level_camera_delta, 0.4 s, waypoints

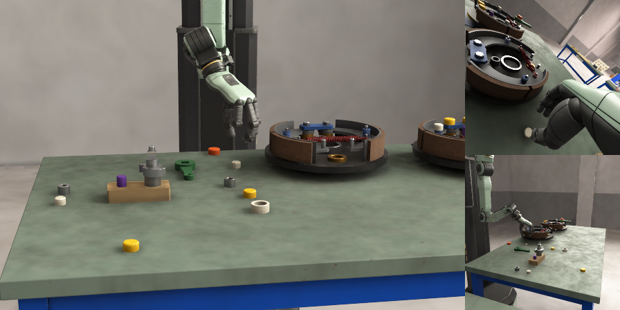R 20 438 1851, 1 100 0, 72 -1 -69, 36, tips 19 29 149, 31 83 150, 9 84 150, -13 49 80. Base. Camera 1349, 0 26 97, 100 0 0

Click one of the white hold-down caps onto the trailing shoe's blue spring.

R491569499500497501501t500500500i500500500m500499500r500500500
